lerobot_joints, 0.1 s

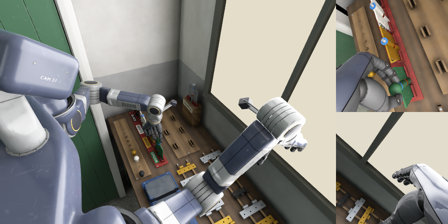R joints -10 67 15 87 -15 -115 -11, 582 -198 1259, 0 0 -100, 100 0 0, 96, tips 15 -12 123, 21 106 124, 4 106 125, -13 107 122, -28 104 102. L joints 54 70 -96 99 61 -98 141, 441 244 988, 4 -41 -91, 9 -91 41, 19, tips 15 -26 124, 24 -60 125, 6 -61 125, -10 -41 58, -22 -41 52. Torso joints 710. Base. Camera 111 -338 1749, 42 63 -66, 83 -55 0
{"right_j1.pos": -10.0, "right_j2.pos": 67.4, "right_j3.pos": 14.6, "right_j4.pos": 87.0, "right_j5.pos": -14.7, "right_j6.pos": -114.8, "right_j7.pos": -11.2, "right_grip.pos": 100, "right_thumb_x.pos": 15.0, "right_thumb_y.pos": -12.1, "right_thumb_z.pos": 123.1, "right_index_x.pos": 21.1, "right_index_y.pos": 105.7, "right_index_z.pos": 124.2, "right_middle_x.pos": 4.0, "right_middle_y.pos": 106.3, "right_middle_z.pos": 125.3, "right_ring_x.pos": -12.5, "right_ring_y.pos": 106.7, "right_ring_z.pos": 121.6, "right_little_x.pos": -28.1, "right_little_y.pos": 104.4, "right_little_z.pos": 102.2, "left_j1.pos": 54.3, "left_j2.pos": 70.0, "left_j3.pos": -95.6, "left_j4.pos": 98.8, "left_j5.pos": 61.1, "left_j6.pos": -97.8, "left_j7.pos": 141.1, "left_grip.pos": 20, "left_thumb_x.pos": 15.4, "left_thumb_y.pos": -26.2, "left_thumb_z.pos": 124.3, "left_index_x.pos": 23.8, "left_index_y.pos": -59.8, "left_index_z.pos": 125.3, "left_middle_x.pos": 6.1, "left_middle_y.pos": -61.0, "left_middle_z.pos": 125.4, "left_ring_x.pos": -9.6, "left_ring_y.pos": -40.6, "left_ring_z.pos": 57.6, "left_little_x.pos": -21.5, "left_little_y.pos": -40.9, "left_little_z.pos": 52.3, "t1.pos": 710.1, "forward.pos": 0.0, "left.pos": 0.0, "turn_left.pos": 0.0}

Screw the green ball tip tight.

{"right_j1.pos": -10.0, "right_j2.pos": 67.7, "right_j3.pos": 14.5, "right_j4.pos": 86.8, "right_j5.pos": -14.8, "right_j6.pos": -115.0, "right_j7.pos": -11.2, "right_grip.pos": 100, "right_thumb_x.pos": 14.9, "right_thumb_y.pos": -12.0, "right_thumb_z.pos": 123.1, "right_index_x.pos": 21.1, "right_index_y.pos": 105.6, "right_index_z.pos": 124.2, "right_middle_x.pos": 3.9, "right_middle_y.pos": 106.3, "right_middle_z.pos": 125.3, "right_ring_x.pos": -12.6, "right_ring_y.pos": 106.7, "right_ring_z.pos": 121.6, "right_little_x.pos": -28.2, "right_little_y.pos": 104.3, "right_little_z.pos": 102.2, "left_j1.pos": 55.5, "left_j2.pos": 73.9, "left_j3.pos": -98.8, "left_j4.pos": 100.1, "left_j5.pos": 61.1, "left_j6.pos": -90.7, "left_j7.pos": 118.8, "left_grip.pos": 5, "left_thumb_x.pos": 15.5, "left_thumb_y.pos": -35.6, "left_thumb_z.pos": 122.0, "left_index_x.pos": 22.9, "left_index_y.pos": -54.9, "left_index_z.pos": 123.7, "left_middle_x.pos": 5.5, "left_middle_y.pos": -56.1, "left_middle_z.pos": 123.3, "left_ring_x.pos": -10.6, "left_ring_y.pos": -41.6, "left_ring_z.pos": 56.7, "left_little_x.pos": -21.5, "left_little_y.pos": -41.8, "left_little_z.pos": 50.5, "t1.pos": 707.9, "forward.pos": 0.1, "left.pos": 0.0, "turn_left.pos": 0.0}
